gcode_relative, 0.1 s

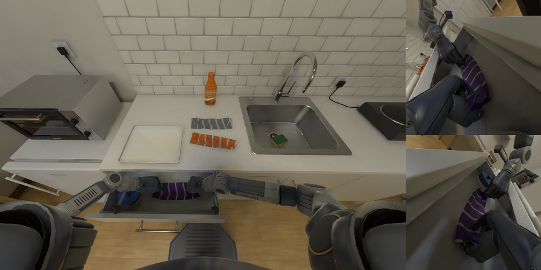R 334 41 784, 25 3 -97, 1 100 4, 22, tips 15 22 124, 15 73 125, 6 43 73, -10 40 65, -21 39 59. L 335 255 784, 25 -4 -97, 1 100 -4, 22, tips 15 -21 125, 15 -73 125, 6 -44 71, -10 -40 65, -21 -39 59. Base. Head 0 52. Camera 108 1 1540, 62 0 -78, 0 -100 0

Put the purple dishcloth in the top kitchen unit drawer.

T1 G91 G1 X0.0 Y-1.6 Z-0.4 A0.0 B0.0 C0.0 S21.8
T1 M100 (ring) 0.1 -0.1 1.3
T2 G91 G1 X-0.1 Y1.3 Z0.1 A0.0 B0.0 C0.0 S22.6
T2 M100 (ring) 0.0 0.3 1.4
